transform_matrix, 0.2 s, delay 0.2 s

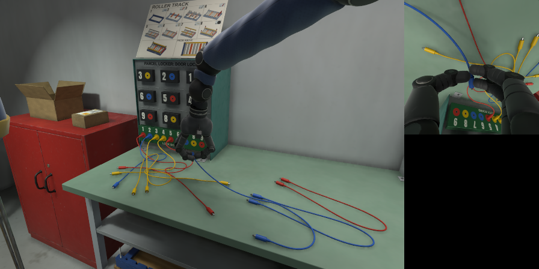R 676 -243 110, 12 17 -98, -47 88 10, 1, tips 0 -14 158, 15 4 160, -15 14 161. Base. Camera -42 -608 464, 86 40 -31, 42 -91 1
matrix: -0.873 -0.473 0.120 0.676 -0.450 0.876 0.173 -0.243 -0.186 0.097 -0.978 0.110; gripper: 0.001; thumb: 0.000 -0.014 0.158; index: 0.015 0.004 0.160; middle: -0.015 0.014 0.161
base: 0.000 0.000 0.000

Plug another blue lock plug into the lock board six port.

matrix: -0.977 -0.136 0.163 0.731 -0.103 0.975 0.196 -0.138 -0.186 0.175 -0.967 0.112; gripper: 0.000; thumb: 0.000 -0.002 0.151; index: 0.015 -0.004 0.155; middle: -0.015 0.002 0.155
